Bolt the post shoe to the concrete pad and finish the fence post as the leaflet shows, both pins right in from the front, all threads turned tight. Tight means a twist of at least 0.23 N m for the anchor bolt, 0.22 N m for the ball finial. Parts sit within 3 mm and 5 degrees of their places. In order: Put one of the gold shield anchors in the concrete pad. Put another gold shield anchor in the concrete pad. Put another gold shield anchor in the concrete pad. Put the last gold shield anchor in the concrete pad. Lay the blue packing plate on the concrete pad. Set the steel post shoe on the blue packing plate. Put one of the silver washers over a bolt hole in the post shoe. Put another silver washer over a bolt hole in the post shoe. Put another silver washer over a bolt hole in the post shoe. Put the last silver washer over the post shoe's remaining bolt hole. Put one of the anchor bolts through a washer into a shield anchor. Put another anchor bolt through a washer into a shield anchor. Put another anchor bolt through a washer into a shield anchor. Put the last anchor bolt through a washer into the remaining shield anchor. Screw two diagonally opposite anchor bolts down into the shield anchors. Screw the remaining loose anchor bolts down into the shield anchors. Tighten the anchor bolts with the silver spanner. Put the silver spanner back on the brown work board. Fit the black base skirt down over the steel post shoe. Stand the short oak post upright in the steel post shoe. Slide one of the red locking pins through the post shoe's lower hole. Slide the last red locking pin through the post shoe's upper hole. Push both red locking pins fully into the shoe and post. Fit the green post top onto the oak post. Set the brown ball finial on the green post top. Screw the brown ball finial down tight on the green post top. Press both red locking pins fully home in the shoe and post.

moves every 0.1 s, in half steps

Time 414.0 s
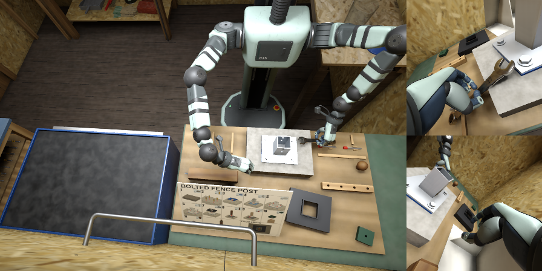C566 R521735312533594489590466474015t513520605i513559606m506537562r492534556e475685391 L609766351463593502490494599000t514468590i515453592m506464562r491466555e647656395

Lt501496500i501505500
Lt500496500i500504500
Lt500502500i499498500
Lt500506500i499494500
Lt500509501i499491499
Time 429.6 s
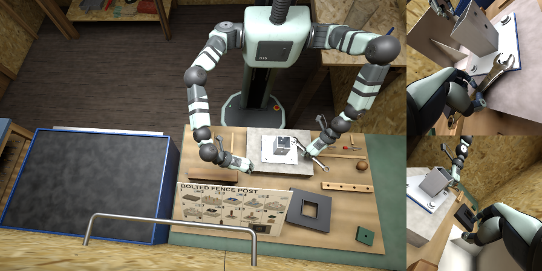C566 R521735312533594489590466474015t513520605i513559606m506537562r492534556e475685392 L595763334499600496578503562007t516476591i517451593m506462553r491464547e629657386

L493496499500506500500
L494496500
hold
hold
L493498499500502500500
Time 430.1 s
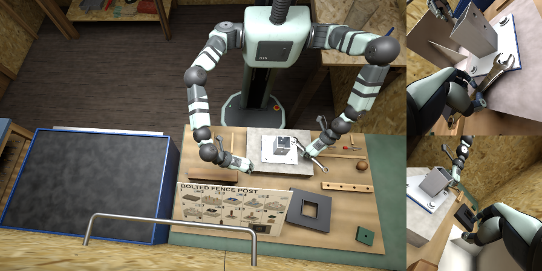C566 R521735312533594489590466474015t513520605i513559606m506537562r492534556e475685392 L595763334499600496580503560007t516476591i517451593m506462553r491464547e629658386

L491498498500506500500
hold
hold
hold
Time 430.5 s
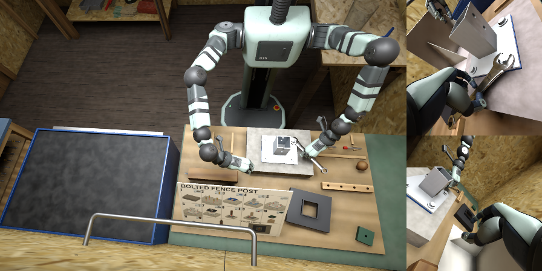C566 R521735312533594489590466474015t513520605i513559606m506537562r492534556e475685392 L594763333499600496582503558007t516476591i517451593m506462553r491464547e629658385

L493496499500504500500
L491496498500508500500
L491496498
hold
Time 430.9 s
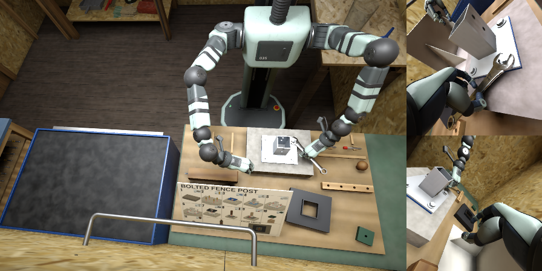C566 R521735312533594489590466474015t513520605i513559606m506537562r492534556e475685392 L594763333499600496584503555007t516476591i517451593m506462553r491464547e628659385

hold
L492496501497504500500
L490496499497508500500
L490498499500506500500
